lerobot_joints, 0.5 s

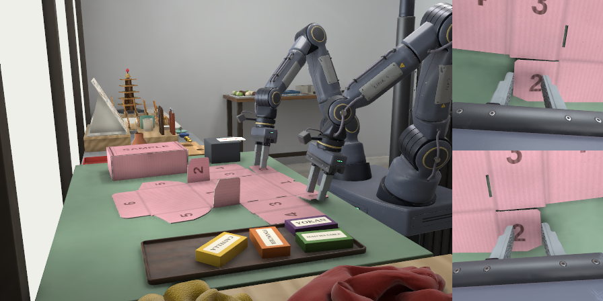R joints -8 11 0 123 -23 38 23, 390 -176 23, 20 13 -97, 1 -99 -13, 42. L joints -13 11 -5 124 -22 37 24, 388 172 24, 20 -12 -97, 1 -99 13, 43. Torso joints 350. Base. Camera 985 1123 377, -33 -92 -21, -94 35 -2
{"right_j1.pos": -7.7, "right_j2.pos": 11.1, "right_j3.pos": -0.1, "right_j4.pos": 123.3, "right_j5.pos": -22.7, "right_j6.pos": 38.0, "right_j7.pos": 23.1, "right_grip.pos": 38, "left_j1.pos": -12.8, "left_j2.pos": 10.9, "left_j3.pos": -4.7, "left_j4.pos": 123.9, "left_j5.pos": -22.1, "left_j6.pos": 37.4, "left_j7.pos": 24.1, "left_grip.pos": 39, "t1.pos": 349.8, "forward.pos": 0.0, "left.pos": 0.0, "turn_left.pos": 0.0}

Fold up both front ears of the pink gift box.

{"right_j1.pos": -8.5, "right_j2.pos": 5.9, "right_j3.pos": 2.3, "right_j4.pos": 123.3, "right_j5.pos": -16.9, "right_j6.pos": 38.5, "right_j7.pos": 22.4, "right_grip.pos": 36, "left_j1.pos": -13.8, "left_j2.pos": 5.6, "left_j3.pos": -2.4, "left_j4.pos": 123.8, "left_j5.pos": -16.6, "left_j6.pos": 38.1, "left_j7.pos": 23.7, "left_grip.pos": 37, "t1.pos": 349.6, "forward.pos": 0.0, "left.pos": -0.1, "turn_left.pos": 0.0}
